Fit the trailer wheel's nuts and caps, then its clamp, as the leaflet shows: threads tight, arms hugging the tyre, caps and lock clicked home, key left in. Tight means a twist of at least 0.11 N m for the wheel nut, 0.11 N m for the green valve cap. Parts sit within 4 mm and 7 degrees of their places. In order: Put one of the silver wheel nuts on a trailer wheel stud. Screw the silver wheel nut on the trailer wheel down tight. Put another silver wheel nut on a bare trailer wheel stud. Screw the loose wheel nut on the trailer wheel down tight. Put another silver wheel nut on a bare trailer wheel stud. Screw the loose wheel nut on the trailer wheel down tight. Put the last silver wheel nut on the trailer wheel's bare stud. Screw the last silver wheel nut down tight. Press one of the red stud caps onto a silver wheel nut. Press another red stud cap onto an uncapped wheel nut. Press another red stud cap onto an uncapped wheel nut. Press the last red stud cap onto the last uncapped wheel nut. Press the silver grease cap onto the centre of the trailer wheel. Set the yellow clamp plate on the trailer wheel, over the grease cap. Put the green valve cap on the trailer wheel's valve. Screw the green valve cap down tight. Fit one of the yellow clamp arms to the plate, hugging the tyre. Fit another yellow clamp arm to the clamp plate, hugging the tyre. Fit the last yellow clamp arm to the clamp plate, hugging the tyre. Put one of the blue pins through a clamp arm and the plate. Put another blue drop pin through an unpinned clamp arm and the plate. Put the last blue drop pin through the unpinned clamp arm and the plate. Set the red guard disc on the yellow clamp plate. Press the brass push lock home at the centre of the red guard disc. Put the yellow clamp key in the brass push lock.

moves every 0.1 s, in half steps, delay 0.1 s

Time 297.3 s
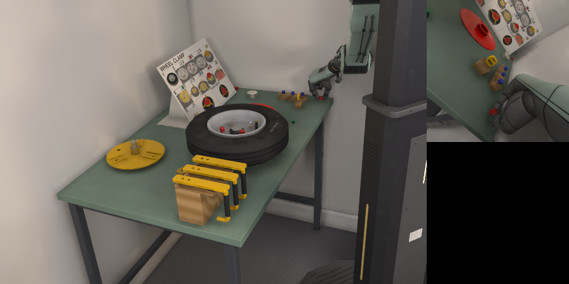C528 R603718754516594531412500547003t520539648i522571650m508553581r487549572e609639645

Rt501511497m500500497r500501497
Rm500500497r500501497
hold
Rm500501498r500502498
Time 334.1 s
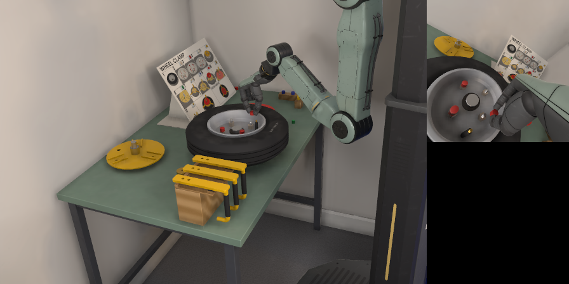C528 R520685655500600500434500575005t520538648i521570651m508554575r487552567e589664574

R500516496
hold
hold
Rt502513496i502486495m500500501r500500501
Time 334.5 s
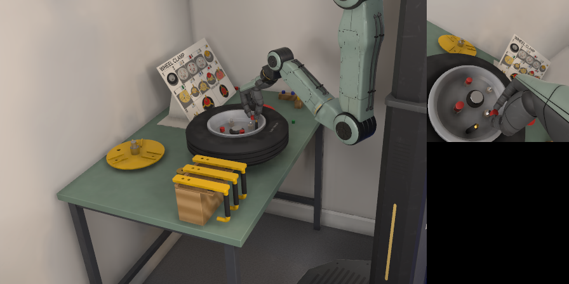C528 R520688654500600500433500574005t520538648i521570651m508554575r487552567e591664571

R496502500t503521493i504478491
R489504500t503524492i505476490
R489506500t503525492i505475490
R491506499i501475489
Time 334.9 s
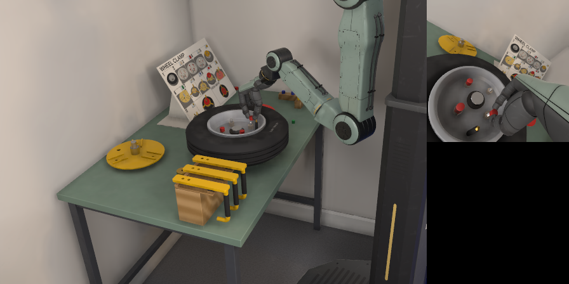C528 R518688654500600500433500574000t517541647i533567650m508554576r487552568e591664572

R494506501t507522492i493476488m500500499r500500499
R496506500t504512495i494490495
Rt503488504i493512504m500499503r500499502
R500504500t506493505i497508504m500498514r500497513
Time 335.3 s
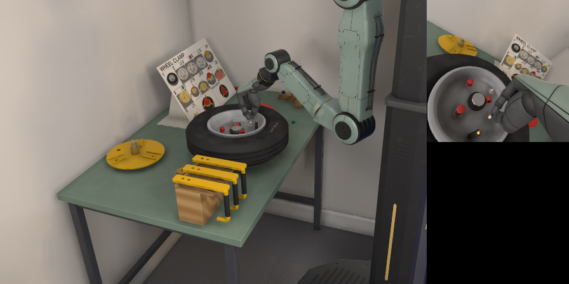C528 R517689654500600500433500574000t512550645i523558647m508554576r487551568e591664572

Rt507496504i499504503r500497512
Rt502503501i500498501
Rt500505500
Rt500503499i500498499
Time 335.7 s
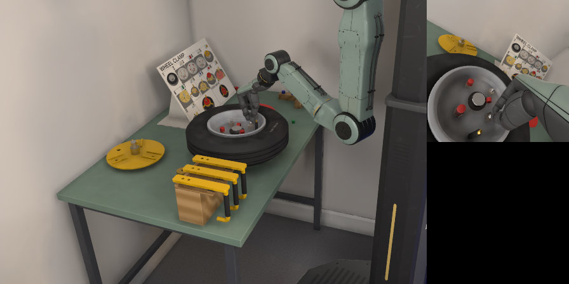C528 R517690654500600500433500574000t519546649i522563651m508552589r487548580e591664572

R500504500t501512496i502487495m500500498r500500498
R500506500t502515495i503483494m500499496r500500496
R500506500t501507498i501492498
R500508500t501503499i501496499m500500496r500500496
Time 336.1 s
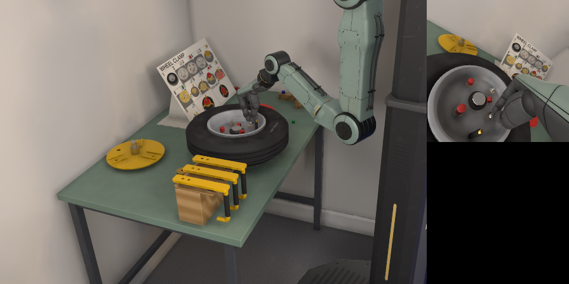C528 R517691654500600500433500574000t519548648i522561650m508551587r487549577e591664572

R500510500t501503499i501499500m500500496r500500497
R500512500t502510497i502492497m500501497r500501498
R500514500t501508498i501493498
R500518500m500501501r500500501
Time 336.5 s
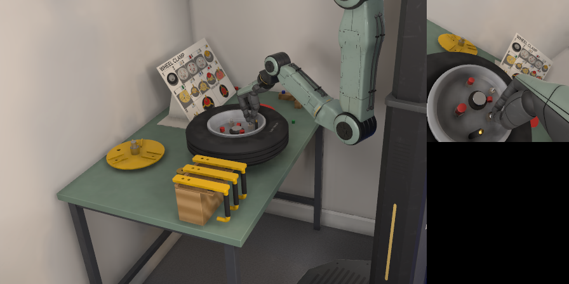C528 R517691654500600500433500574000t519547649i524560650m508552582r487549573e591664572

R501522497t501506499i499498499m500500502r500500502
R501524497t502509498i501494498
R499502503500500500500i501493498
R499502503
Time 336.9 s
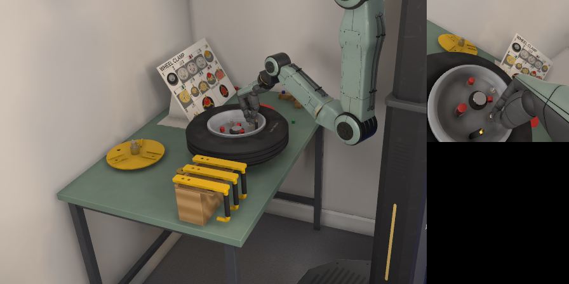C528 R517691654500600500433499574000t519547649i523561650m508552584r487549575e591664572

Rt501506499i500497499m500500502r500500501
Rt501507498
Rt502508498i501495498
Rt502510497i501491497m500500499
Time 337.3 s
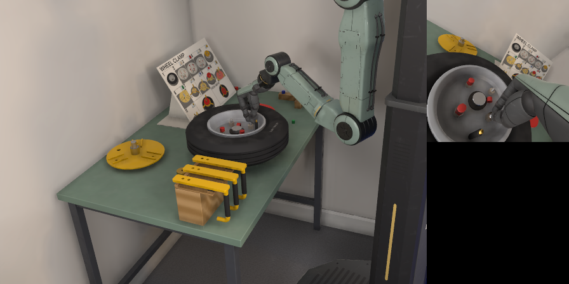C528 R517691654500600500433499574000t518548649i522562650m508552586r487549576e591664571

R500504500t502509497i501492497r500500499
R502498499t502506498i501495498r500499500
R500492500t501504499i500498499m500500503r500499502
R498484501t501497500i499504500m500500505r500499504
